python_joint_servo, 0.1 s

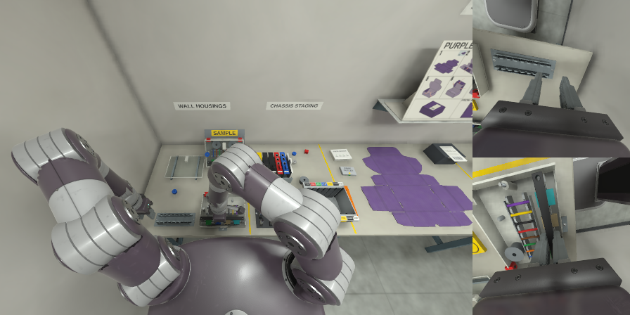R joints -49 33 41 94 -1 12 -40, 286 68 64, 0 0 -100, -100 0 0, 13. L joints 42 17 42 108 1 12 -42, 277 383 118, 0 -1 -100, 0 100 -1, 37. Torso joints 796. Base. Head 0 52. Camera 17 2 846, 62 0 -78, 0 -100 0
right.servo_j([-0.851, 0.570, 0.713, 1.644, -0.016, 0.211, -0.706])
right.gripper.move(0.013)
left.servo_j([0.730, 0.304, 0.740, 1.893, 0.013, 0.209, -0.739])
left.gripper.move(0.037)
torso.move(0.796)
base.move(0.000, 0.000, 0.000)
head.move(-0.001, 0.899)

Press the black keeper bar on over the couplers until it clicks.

right.servo_j([-0.849, 0.569, 0.713, 1.644, -0.017, 0.211, -0.707])
right.gripper.move(0.000)
